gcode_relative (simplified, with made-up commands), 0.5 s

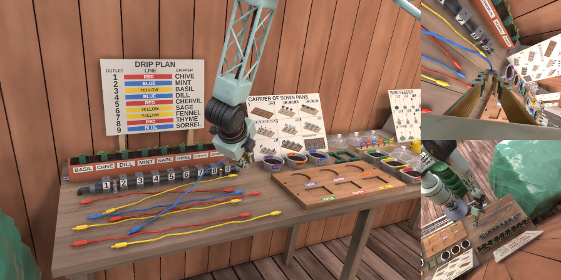R 276 -701 116, -50 -48 -72, -66 -32 68, 11. Base. Camera 774 165 602, -35 -85 -38, -93 36 6

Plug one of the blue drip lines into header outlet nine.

G91 G1 X6.4 Y-27.7 Z10.4 A-8.7 B-15.8 C-9.3 S0.0
